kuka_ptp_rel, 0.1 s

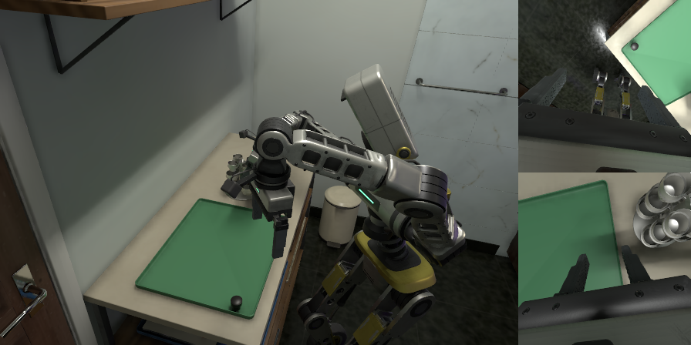R joints 115 86 -96 132 -101 97 76, 363 -373 191, 35 -23 -91, -54 -84 1, 51. L joints 142 14 -134 52 -36 105 -155, 495 176 402, 0 0 -100, 0 -100 0, 110. Torso joints 386. Base. Camera 706 674 869, -30 -80 -52, -94 33 5

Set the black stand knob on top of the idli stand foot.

R: PTP_REL {A1 -1.68, A2 -4.81, A3 0.15, A4 -1.13, A5 1.15, A6 -1.25, A7 2.84}
L: PTP_REL {A1 -0.06, A2 -0.08, A3 0.01, A4 -0.17, A5 0.00, A6 0.07, A7 -0.04}
